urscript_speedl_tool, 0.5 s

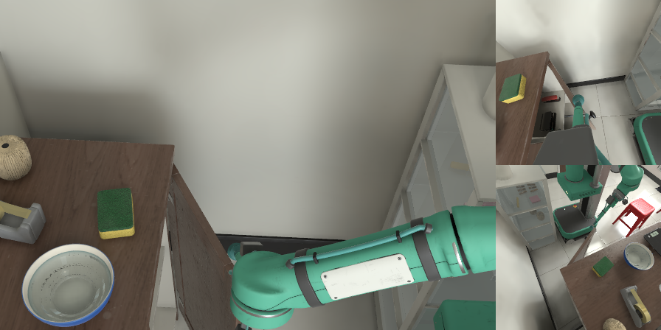R 14 944 590, -11 75 66, 99 10 5, 40. Camera 1758, 3 76 65, 100 -4 0

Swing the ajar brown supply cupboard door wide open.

speedl(in_tool([-0.014, -0.067, -0.004, 0.34, 0.12, -0.98]), a=5)
rq_move(0)
